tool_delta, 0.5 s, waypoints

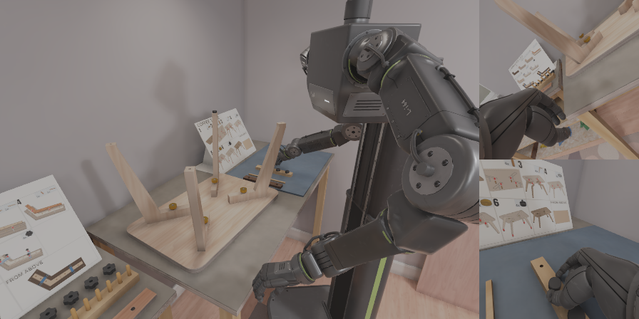R 155 570 1234, -54 84 -4, -7 1 100, 13, tips 13 22 104, 13 59 106, 5 36 62, -8 34 55, -18 33 50. L 63 543 449, -20 98 3, 95 20 -23, 13, tips 13 -27 104, 17 -52 106, 3 -52 105, -11 -52 102, -23 -54 92. Base. Camera 605, 0 39 92, 100 1 0

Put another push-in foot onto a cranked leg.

R500500501500500500487t501511498i501490497m500500495r500500496l501500497 L500500500500500500501t500500500i500500500m500500501r500500500l500500500 B500500500
